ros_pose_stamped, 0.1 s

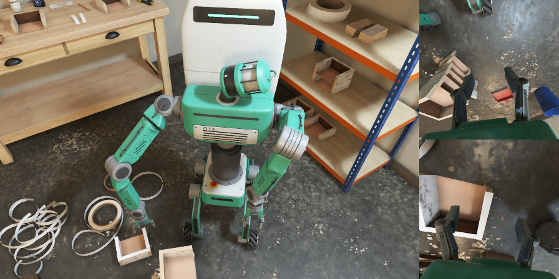R 272 -451 123, 0 0 -100, -47 88 0, 100. L 372 162 493, 17 0 -99, 0 100 0, 59. Base. Camera 1123 79 1832, -69 -10 -72, -14 99 -1
right_pose: {position: {x: 0.2722, y: -0.4511, z: 0.1227}, orientation: {x: -0.241, y: 0.971, z: 0.001, w: 0.000}}
right_gripper: {position: 0.1000}
left_pose: {position: {x: 0.3721, y: 0.1617, z: 0.4934}, orientation: {x: -0.002, y: 0.996, z: 0.000, w: 0.086}}
left_gripper: {position: 0.0594}
base: {forward: 0.0000, left: 0.0000, turn_left: 0.000}

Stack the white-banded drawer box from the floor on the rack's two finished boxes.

right_pose: {position: {x: 0.2742, y: -0.4516, z: 0.1124}, orientation: {x: -0.241, y: 0.971, z: 0.001, w: 0.000}}
left_pose: {position: {x: 0.3716, y: 0.1620, z: 0.4942}, orientation: {x: -0.002, y: 0.996, z: 0.000, w: 0.086}}
base: {forward: 0.0000, left: 0.0001, turn_left: 0.000}
